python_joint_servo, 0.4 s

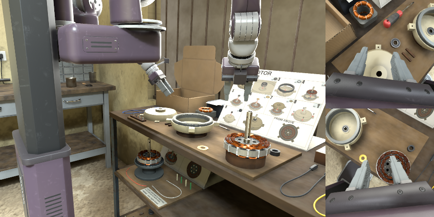R joints 32 18 52 107 105 31 2, 369 -251 217, 40 33 -85, 66 -75 2, 46. L joints 27 42 61 56 76 41 33, 490 245 140, 39 -51 -76, -79 -61 1, 53. Torso joints 881. Base. Camera -242 -705 352, 57 78 -24, 81 -59 1
right.servo_j([0.555, 0.312, 0.910, 1.875, 1.832, 0.534, 0.038])
right.gripper.move(0.046)
left.servo_j([0.463, 0.740, 1.058, 0.981, 1.324, 0.713, 0.570])
left.gripper.move(0.053)
torso.move(0.881)
base.move(0.000, 0.000, 0.000)

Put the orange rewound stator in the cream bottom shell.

right.servo_j([0.670, 0.273, 0.996, 1.835, 2.043, 0.511, 0.040])
left.servo_j([0.462, 0.740, 1.058, 0.981, 1.325, 0.711, 0.570])
